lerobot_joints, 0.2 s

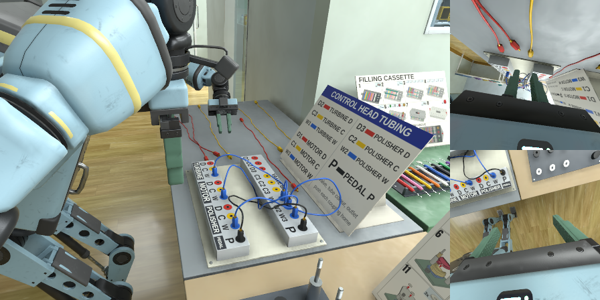R joints 159 85 -96 130 -61 115 -128, 299 -381 311, 0 0 -100, 0 -100 0, 110. L joints 111 53 -102 91 139 -55 98, 516 183 90, -8 -77 -63, 99 -10 -1, 23. Torso joints 407. Base. Camera 287 -776 525, 21 86 -47, 97 -23 1
{"right_j1.pos": 159.3, "right_j2.pos": 84.8, "right_j3.pos": -95.6, "right_j4.pos": 130.4, "right_j5.pos": -61.2, "right_j6.pos": 114.5, "right_j7.pos": -128.1, "right_grip.pos": 100, "left_j1.pos": 110.7, "left_j2.pos": 53.3, "left_j3.pos": -101.6, "left_j4.pos": 90.7, "left_j5.pos": 139.2, "left_j6.pos": -55.0, "left_j7.pos": 98.1, "left_grip.pos": 21, "t1.pos": 407.0, "forward.pos": 0.0, "left.pos": 0.0, "turn_left.pos": 0.0}

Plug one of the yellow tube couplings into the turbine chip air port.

{"right_j1.pos": 159.3, "right_j2.pos": 84.7, "right_j3.pos": -95.5, "right_j4.pos": 130.3, "right_j5.pos": -61.2, "right_j6.pos": 114.6, "right_j7.pos": -128.1, "right_grip.pos": 100, "left_j1.pos": 105.9, "left_j2.pos": 56.5, "left_j3.pos": -102.0, "left_j4.pos": 92.8, "left_j5.pos": 142.5, "left_j6.pos": -47.1, "left_j7.pos": 94.6, "left_grip.pos": 21, "t1.pos": 406.8, "forward.pos": 0.0, "left.pos": 0.0, "turn_left.pos": 0.0}
